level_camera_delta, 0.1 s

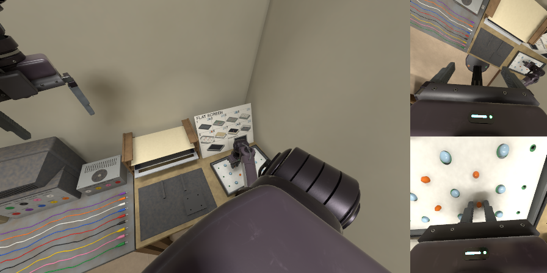R 195 786 467, 0 100 0, -91 0 -42, 24. L -330 202 237, 0 100 0, 73 0 68, 110. Base. Head -43 47. Camera 806, 0 73 68, 100 0 0

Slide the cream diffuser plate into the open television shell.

R500500500500500500476 L500500500500500500500 B500500500 E500500
